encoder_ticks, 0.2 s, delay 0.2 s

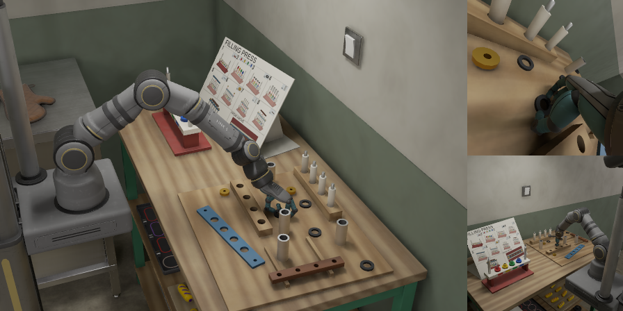R joints 7 48 -8 88 -49 21 82, 585 -173 7, 0 0 -100, 64 -77 0, 19, tips 14 17 90, 14 60 91, 5 36 59. Torso joints 581. Base. Camera -32 -1399 1085, 30 79 -54, 93 -36 0
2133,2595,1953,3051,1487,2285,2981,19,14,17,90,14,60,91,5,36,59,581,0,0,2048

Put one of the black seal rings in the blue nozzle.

2109,2504,1976,3098,1509,2339,2956,4,14,31,86,16,46,86,5,36,57,581,0,0,2048
